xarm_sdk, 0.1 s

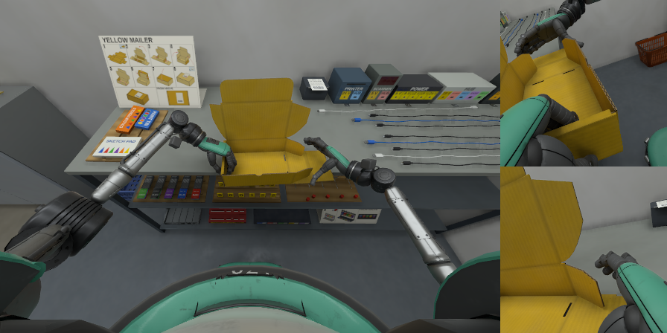R 465 -197 897, 13 83 -54, 98 -1 22, 96, tips 15 -36 106, 21 130 107, 3 130 109, -13 131 104, -30 124 85. L 433 87 874, -36 -14 -92, -8 99 -12, 5, tips 16 -37 124, 21 -57 125, 4 -57 125, -13 -58 121, -28 -58 110. Base. Head 0 50. Camera 98 -1 1360, 60 0 -80, 0 -100 0
right.set_servo_cartesian([465.1, -197.2, 897.3, 158.0, -54.5, 107.5])
right.set_gripper_position(850)
right.move_thumb(14.9, -36.3, 106.0)
right.move_index(21.0, 129.9, 106.9)
right.move_middle(3.5, 130.4, 108.7)
right.move_ring(-12.7, 130.9, 104.3)
right.move_little(-30.2, 123.8, 85.0)
left.set_servo_cartesian([432.8, 87.4, 873.5, -172.6, -21.6, -178.1])
left.set_gripper_position(43)
left.move_thumb(15.7, -37.1, 123.8)
left.move_index(21.4, -56.7, 124.7)
left.move_middle(4.1, -57.2, 124.8)
left.move_ring(-12.9, -57.6, 121.4)
left.move_little(-27.5, -58.1, 109.7)
base.move(0.0, 0.0, 0.0)
head.move(-0.1, 50.1)

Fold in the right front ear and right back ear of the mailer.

right.set_servo_cartesian([468.1, -187.3, 895.0, 157.9, -54.5, 107.5])
right.move_thumb(14.8, -36.4, 106.3)
right.move_index(21.0, 130.0, 106.9)
right.move_middle(3.6, 130.5, 108.6)
right.move_ring(-12.6, 131.0, 104.2)
right.move_little(-30.4, 125.2, 83.9)
left.set_servo_cartesian([431.7, 91.5, 861.8, -173.9, -26.1, -176.5])
left.set_gripper_position(0)
left.move_thumb(15.9, -51.0, 118.5)
left.move_index(20.8, -50.0, 122.5)
left.move_middle(4.5, -54.1, 123.0)
left.move_ring(-12.6, -55.5, 120.7)
left.move_little(-27.1, -56.0, 109.5)
base.move(0.1, 0.1, 0.0)
head.move(0.0, 50.0)
